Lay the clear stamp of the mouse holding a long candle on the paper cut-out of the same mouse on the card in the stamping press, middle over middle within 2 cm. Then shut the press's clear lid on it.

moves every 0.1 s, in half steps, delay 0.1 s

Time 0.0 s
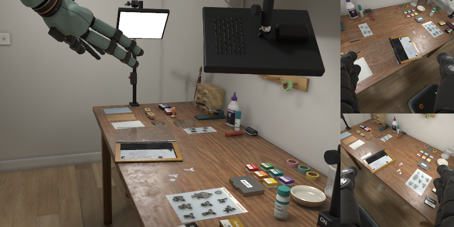C516 R460523458545557569583502445152t500408677i515590678m485590678e349454385 L416540612572564473481480404152t500592677i515409678m485409678e311455574

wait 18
R502502501 L502502501
R508516502496496500500t500504500i500497500m500497500 L509512505499500502500t500496500i500504500m500504500
R515534506489494499500t500507500i500493500m500493500 L519526511500498504500t500493500i500508500m500508500
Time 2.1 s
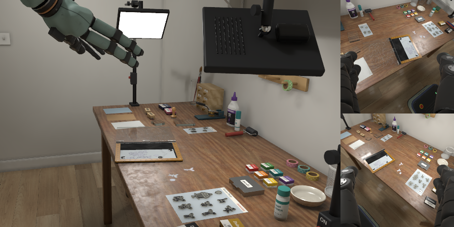C516 R460523458545557569583502445152t500408677i515590678m485590678e349454385 L416540613572564473481480404152t500592677i515409678m485409678e311455574

R527556513482490495500t500510500i500490500m500490500 L534546517500496509500t500490500i500510500m500510500
R537572516476486494500t500510500i500489500m500489500 L545560523499496511500t500489500i500510500m500510500
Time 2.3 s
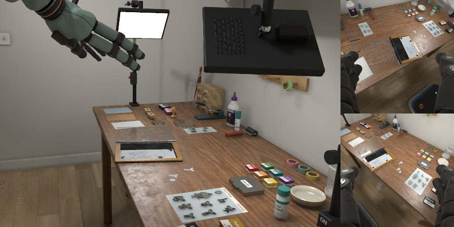C516 R462526458543559568585499447152t500412677i515587679m485587679e352454386 L417542614571565473482480404152t500588677i515414678m485414678e313456576

R543586517472482493500t500509500i500489500m500489500 L552572529498494512500t500490500i500510500m500510500
R547596519470482492500t500508500i500489500m500489500 L558580532498494515500t500492500i500511500m500511500
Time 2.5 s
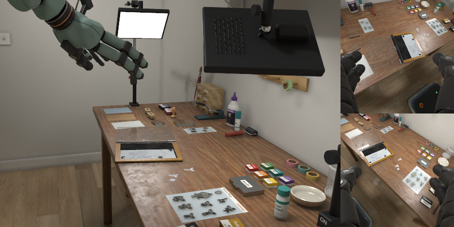C516 R465534460542563566587493451139t500418677i515580679m485580679e360453389 L422548616569568474484479404139t500582677i515420678m485420678e318458581

R547598519470482492500t500506499i500490499m500490499 L559582533498494515500t500494500i500511500m500511500
R547598519470482492500t500506499i500490499m500490499 L560582531499492513500t500495500i500511500m500511500
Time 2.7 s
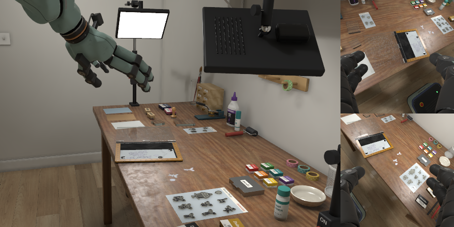C516 R470544462539569561590486459127t500424677i515573679m485573679e369453394 L428557619566571474487477404127t500576677i515426678m485426678e325462586

R547598519470482492500t500506500i500489500m500489500 L559582533499492513500t500494500i500511500m500511500
R547598519467482493500t500507500i500489500m500489500 L559580533501492514500t500493500i500511500m500511500
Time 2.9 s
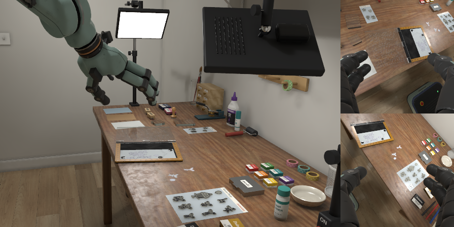C516 R475554464537574556592479467116t500427677i515567678m485567678e380454400 L434566623562574475491475404117t500572677i515433678m485433678e333467591

R548598520467482493500t500508500i500488500m500488500 L559580533500494516500t500492500i500511500m500511500
R547598522468482491500t500509500i500488500m500488500 L560582531498492515500t500492500i500511500m500511500
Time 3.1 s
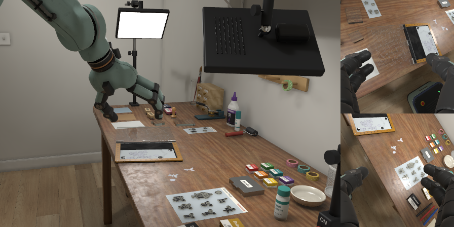C516 R480565466535579550594474476107t500431677i515560678m485560678e389456406 L440574626559577476494474403107t500569677i515440678m485440678e341473595

R546598521470480492500t500509500i500488498m500488498 L562582532499492513500t500491499i500512498m500512498
R544598520470480492500t500509500i500488493m500488493 L559582533499492513500t500491499i500512493m500512493
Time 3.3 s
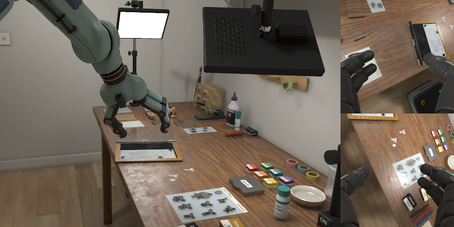C516 R485576468534584543594469486094t500436677i515553678m485553678e399459413 L446583630555580476498473404095t500564677i515446678m485446678e351480598

R546598521468482491500t500509500i500488488m500488488 L560580531499494513500t500491500i500512489m500512489
R546598521468482491500t500509500i500489484m500489484 L559582533499494513500t500491500i500506492m500506492
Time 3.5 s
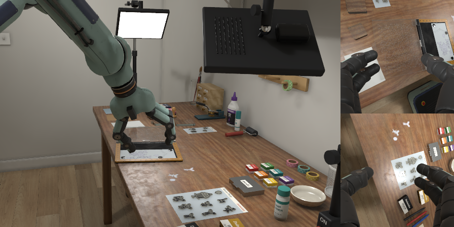C516 R490586470533587536594466497081t500442677i515545676m485545676e407464421 L453592633551583477502473404082t500559676i515454676m485454676e359488600

R546594521470482492500t500509497i500491488m500491488 L559580533501494514500t500490498i500503494m500503494
R542590519471484491500t500510493i500497494m500497494 L554574530499492513500t500489492
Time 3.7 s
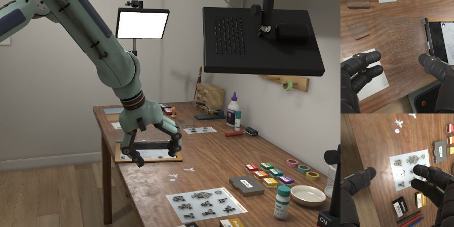C516 R496599472533590526592463511065t500448677i515536664m485536664e418472435 L460603638546586478506472404069t500552677i515461668m485461668e372503602

R537580516474486493500t500511487i500497498m500497498 L548562525500494512500t500490490i500499500m500499500
R529566514479488493500t500511485 L538552521501496507500t500495501i500504498m500504498
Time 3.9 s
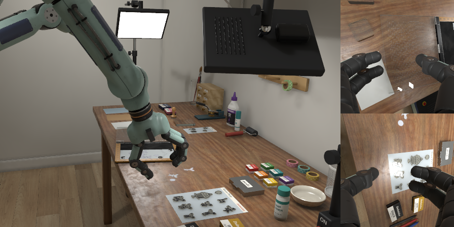C516 R499607474534592521591462518057t500453674i515533660m485533660e420476441 L465609640542588478509472404062t500546674i515461667m485461667e376508602

R522548510485490494500t500510489i500499500m500499500 L529538514502496505500t500501500i500500499m500500499
R514532508489494496500t500505500i500497499m500497499 L519526511t500499496i500501500m500501500
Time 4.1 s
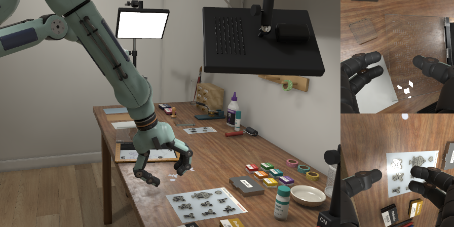C516 R502614475535592515589462525049t500461665i515532660m485532660e423481448 L469615643540589478511472405058t500541669i515461667m485461667e381518602

R508516502t500496504i500499500m500499500 L510512506501498503500t500494495i500502500m500502500
Rt500498499 Lt500499496i500499500m500499500
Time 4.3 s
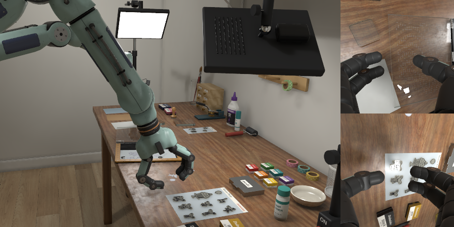C516 R504618476536592512588462529043t500466660i515532660m485532660e425484453 L471618644538590479512472405057t500542670i515462666m485462666e383523602

Rt500502496 Lt500500498
Rt500506496i500497499m500497499 Lt500502498
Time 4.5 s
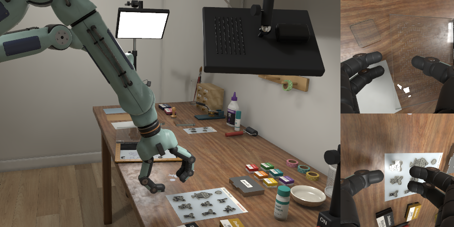C516 R505619476536592512588462530045t500463663i515531660m485531660e425485454 L471618644538590479513472405052t500538667i515463666m485463666e384525601

Rt500501498i500501500m500501500 L500500500
R502502501498498503500t500501499i500501500m500501500
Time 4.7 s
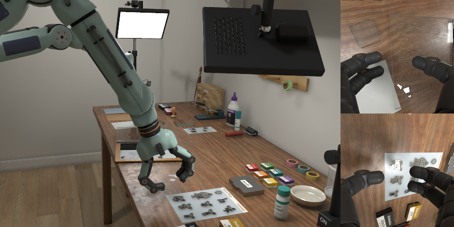C516 R504619476537592512588462529042t500466660i515531660m485531660e425485454 L471618644538590479513473405055t500540665i515462666m485462666e384525601

R504506500498498508500
R510512503496500516500
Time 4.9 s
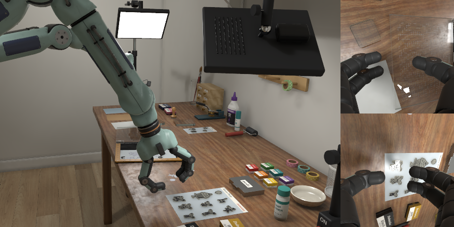C516 R505619476536593511588462530042t500466659i515531660m485531660e425485454 L471618644538590479513473405056t500540665i515462666m485462666e384525602

R512520502494500524500
R515522506491500529500
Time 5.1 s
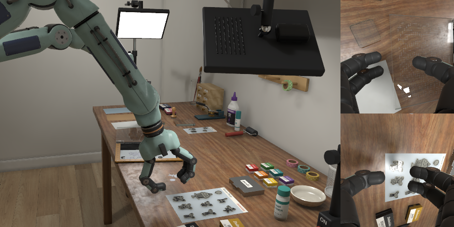C516 R505620476531595510589467531042t500467659i515531660m485531660e426488456 L471618644538590479513473405056t500540665i515462666m485462666e384525601

R518526505489500533500
R516524504490500531500
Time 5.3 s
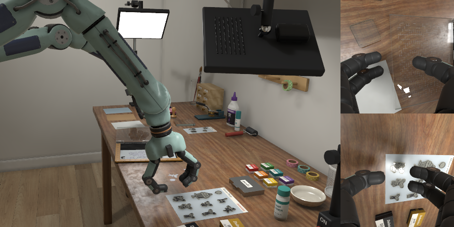C516 R507622477521598507592478532042t500467659i515531660m485531660e429493459 L471618644538590479513473405056t500540665i515462666m485462666e384525601

R512522502491500529500
R508522502494500519500
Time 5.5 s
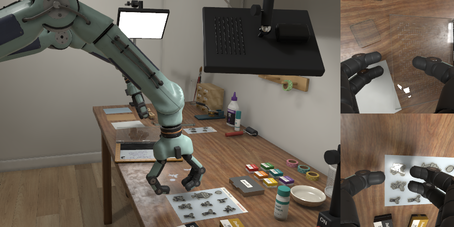C516 R508625477509600503594490532042t500467659i515531660m485531660e433501461 L471618644538590479513473405056t500540665i515462666m485462666e384525601

R506532501497500510500
R503532502
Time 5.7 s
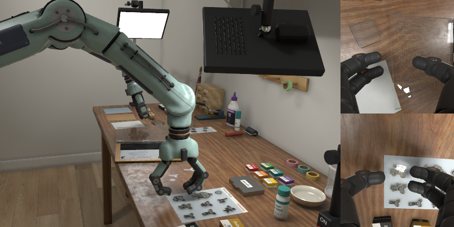C516 R509627477501600500595499533042t500467659i515531660m485531660e436508463 L471618644538590479513473405056t500540665i515462666m485462666e384525601

R502520501
R499508502
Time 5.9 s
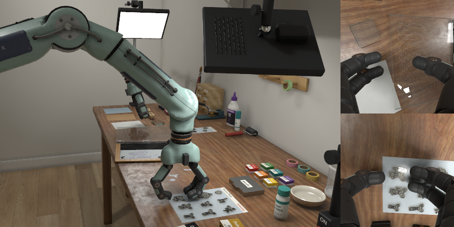C516 R509631477500600499595500533042t500467659i515531660m485531660e437512463 L471618644538590479513473405056t500540665i515462666m485462666e384525601

hold
hold
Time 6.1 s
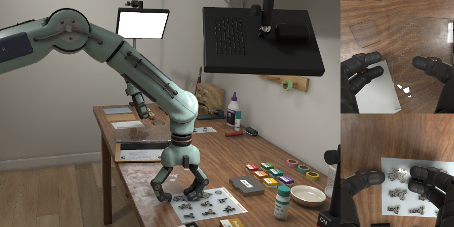C516 R509632478500600500595500533042t500467659i515531660m485531660e437512463 L471618644538590479513473405056t500540665i515462666m485462666e384525601

hold
Rt500503500i500499500m500499500
Rt500506500i500495500m500495500
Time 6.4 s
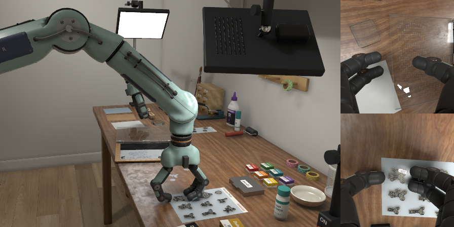C516 R509632478500600500595500533042t500467659i515531660m485531660e437512463 L471618644538590479513473405056t500540665i515462666m485462666e384525601

hold
Rt500504500m500495500
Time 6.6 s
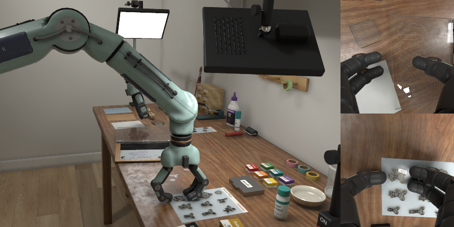C516 R509632478500600500595500533036t500470659i515529660m485529660e437512463 L471618644538590479513473405056t500540665i515462666m485462666e384525601

Rt500503500i500495500m500495500
Rm500496500
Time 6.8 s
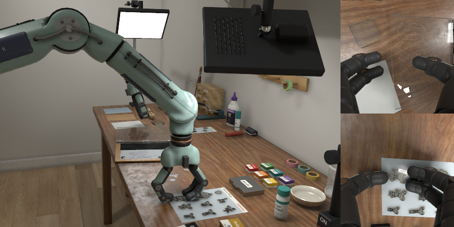C516 R509632478500600500595500533031t500472659i515527660m485526660e437512463 L471618644538590479513473405056t500540665i515462666m485462666e384525601

Rt500502500i500496501m500496501
Rt500498499i500500501m500500501
Rt500500498i500499499m500499499
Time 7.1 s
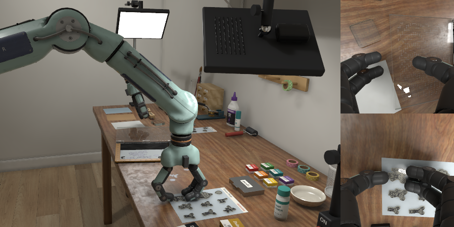C516 R509632478500600500595500533029t500473659i515524660m485525661e437512463 L471618644538590479513473405056t500540665i515462666m485462666e384525601

Rt500502498i500498498m500498498
Rt500504499i500497498m500497498
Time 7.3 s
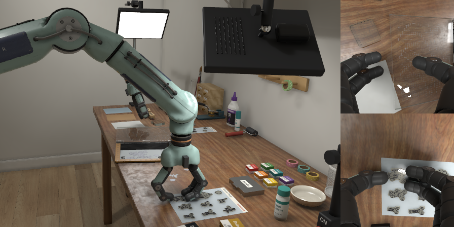C516 R509632478500600500595500533029t500472658i515524660m485524660e437512463 L471618644538590479513473405056t500540665i515462666m485462666e384525601

Ri500497499m500497499
hold
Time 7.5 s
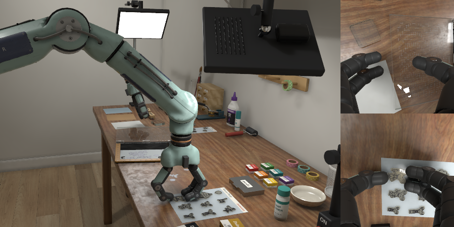C516 R509632478500600500595500533029t500473658i515524660m485524660e437512463 L471618644538590479513473405056t500540665i515462666m485462666e384525601

hold
R499490502502500497500 L500502500
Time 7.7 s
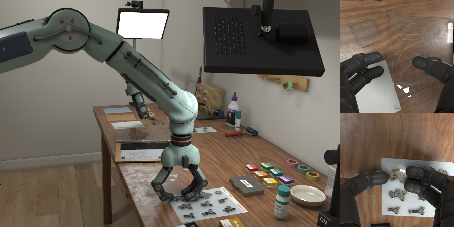C516 R509632478500600500595500533029t500473658i515524660m485524660e437512463 L471618644538590479513473405056t500540665i515462666m485462666e384525601

R495476504503500495500 L500504500
R490456513503500490500 L501504498
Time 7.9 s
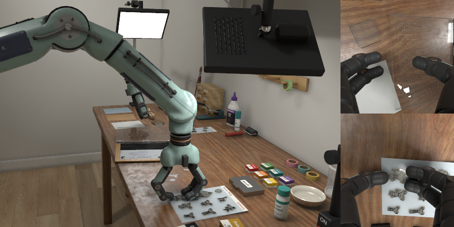C516 R509631478501600500595498533029t500473658i515524660m485524660e437511463 L471619644538590479513473405056t500540665i515462666m485462666e384525602

R487444523504502484500 L501506498
R475444545508504482500 L499508497
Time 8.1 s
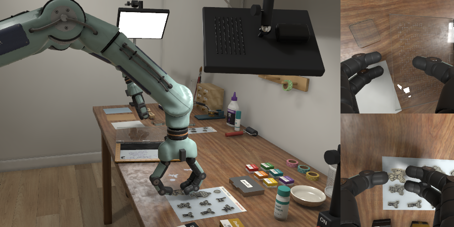C516 R508626480506600502594494532029t500473659i515524660m485524660e435506463 L472619644538590479513473405056t500540665i515462666m485462666e384526602

R461452565512506482500 L499508497
R454464582514506483500 L499508497
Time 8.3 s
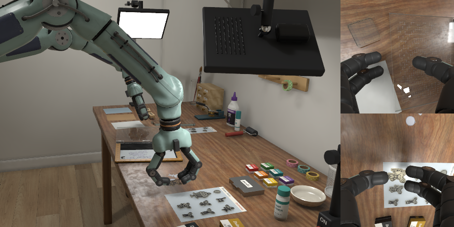C516 R505620485513599505594486530029t500473659i515524660m485524660e430498463 L471620644538590479513473405056t500540665i515462666m485462666e384526602

R452470586516506484500 L501510498
R452476590515506485500 L501512498
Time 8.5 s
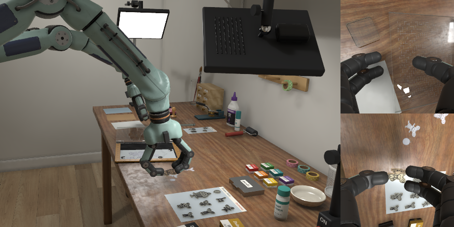C516 R501617494519598510594479527029t500473659i515524660m485524660e425492465 L471621643538590479513472405056t500540665i515462666m485462666e384526602

R452480590515506485500 L500512496
R451486592515506485500 L500512496
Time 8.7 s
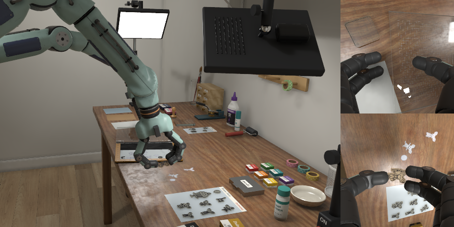C516 R496614503525596515593472524029t500473659i515524660m485524660e420487468 L472622643538590479513473405056t500540665i515462666m485462666e385527602

R449492591514506487500 L499510497
R451496592512506495500 L499510497
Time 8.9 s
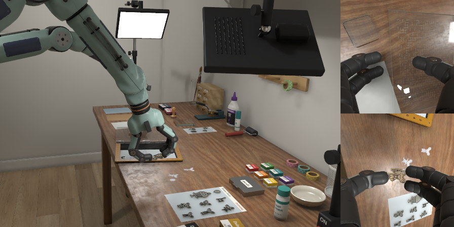C516 R490613513530593520592466520029t500473659i515524660m485524660e415484471 L472624643538590479513473405056t500540665i515462666m485462666e385527601

R453498593511506501500 L501510498
R453502593509506505500 L501508498
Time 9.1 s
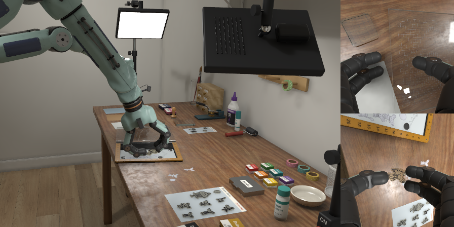C516 R485612523531592523592465516029t500473659i515524660m485524660e411483475 L472625643538590479513473405056t500540665i515462666m485462666e385527602

R453506593509504505500 L501506498
R455508589509504505500 L499506497
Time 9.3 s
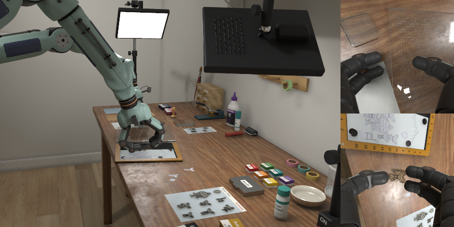C516 R480613533530592525593466513029t500473659i515524660m485524660e408484481 L472625642538590479513473405056t500540665i515462666m485462666e385528602

R457508581509504505500 L499506497
R463506571507504504500
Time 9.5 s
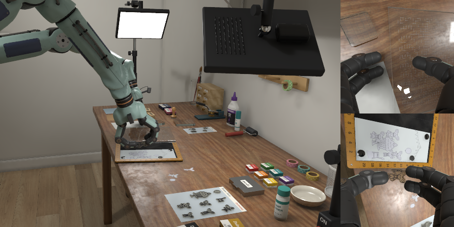C516 R475614542529592527594467511029t500473659i515524660m485524660e405486485 L472626642538590479513473405056t500540665i515462666m485462666e385528601

R471506557505502503500 L500502500
R479504541503502502500
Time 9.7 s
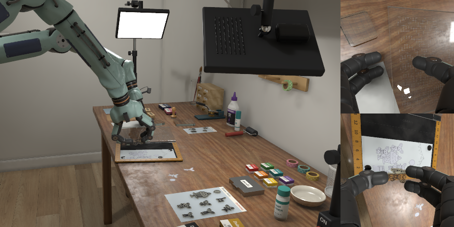C516 R471614549528592529594468509029t500473659i515524660m485524660e402488489 L472626642538590479513473405056t500540665i515462666m485462666e385528601

R485504526503502502500
R492502514
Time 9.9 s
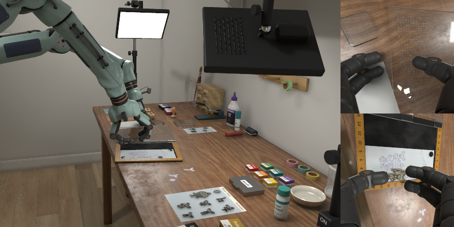C516 R469615553528592529595469508029t500473659i515524660m485524660e400489492 L472627642538590479513473405056t500540665i515462666m485462666e385529602

hold
hold
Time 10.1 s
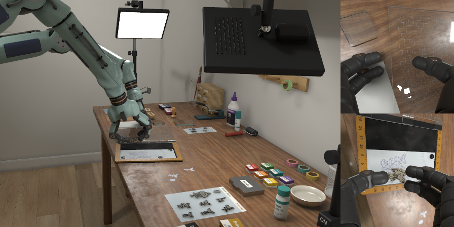C516 R469615554528591530595469507029t500473659i515524660m485524660e400490493 L472627642538590479513473405056t500540665i515462666m485462666e385529602

hold
R502502501496500503500
R500508504493500508500e492520523
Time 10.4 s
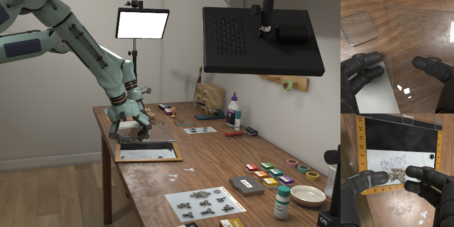C516 R469615554528591530595469507029t500473659i515524660m485524660e400490493 L472627642538590479513473405056t500540665i515462666m485462666e385529601

R498514508489500512500e490532534 L500502500
R498518512485500515500e496544537
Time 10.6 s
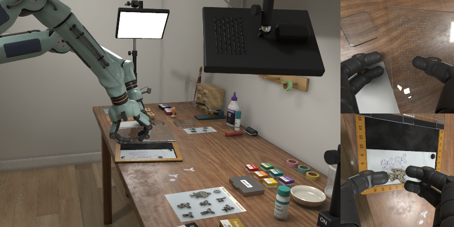C516 R469616554525593528596472508028t500473659i515524660m485524660e399492495 L472627642538590479513473405056t500540665i515462666m485462666e385529601

R497522514480500519500
R496526516477500521500
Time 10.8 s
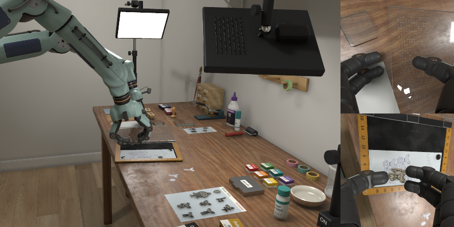C516 R468618555521595523597477509028t500473659i515524660m485524660e398496498 L472627642538590479513473405056t500540665i515462666m485462666e385529602

R498524515477500521500 Lm500499501
R498524512478500520500
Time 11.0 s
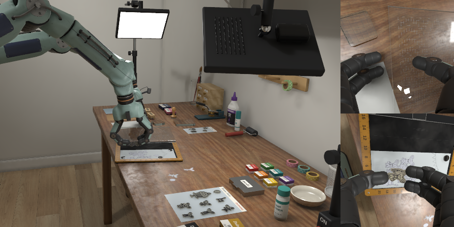C516 R468620557513598515598485511028t500473659i515524660m485524660e399503502 L472627642538590479513473405056t500540665i515462666m485462666e385529601

R499524511481500517500
R498526508488500514500
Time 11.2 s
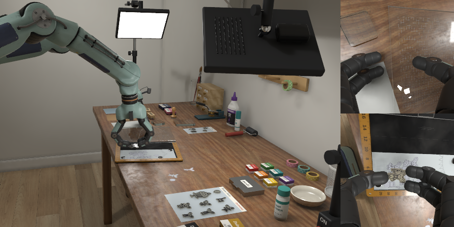C516 R467623558505600505599495512028t500473659i515524660m485524660e403516506 L472627642538590480513473405056t500540665i515462666m485462666e385529601

R497528505493500508500 Lm500498501
R498530503t500504498i500498500m500497499
